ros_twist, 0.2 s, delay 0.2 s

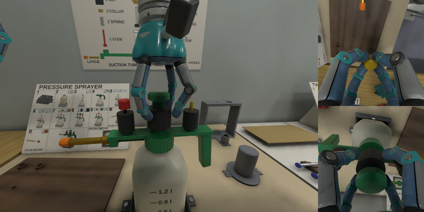R 363 -12 257, -1 0 -100, 57 82 -1, 51, tips 0 -33 123, 32 0 123, 0 32 123, -32 0 123. L 320 230 331, -1 0 -100, -57 -82 0, 13, tips 0 12 123, 13 0 122, 0 -15 123, -14 0 122. Base. Head -2 17. Camera 170 -4 320, 95 -4 -30, -4 -100 0

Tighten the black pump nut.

right_twist: {linear: {x: 0.002, y: 0.000, z: -0.001}, angular: {x: 0.00, y: 0.00, z: -0.14}}
right_gripper: {position: 0.042}
right_thumb: {thumb_x: 0.000, thumb_y: 0.010, thumb_z: 0.000}
right_index: {index_x: -0.010, index_y: 0.000, index_z: 0.000}
right_middle: {middle_x: 0.000, middle_y: -0.010, middle_z: 0.000}
right_ring: {ring_x: 0.010, ring_y: 0.000, ring_z: 0.000}
left_twist: {linear: {x: 0.000, y: 0.000, z: 0.000}, angular: {x: 0.00, y: 0.00, z: 0.00}}
left_gripper: {position: 0.000}
left_thumb: {thumb_x: 0.000, thumb_y: 0.000, thumb_z: 0.000}
left_index: {index_x: 0.000, index_y: 0.000, index_z: 0.000}
left_middle: {middle_x: 0.000, middle_y: 0.000, middle_z: 0.000}
left_ring: {ring_x: 0.000, ring_y: 0.000, ring_z: 0.000}
cmd_vel: {linear: {x: 0.000, y: 0.000}, angular: {z: 0.00}}
head: {pan: 0.00, tilt: 0.00}
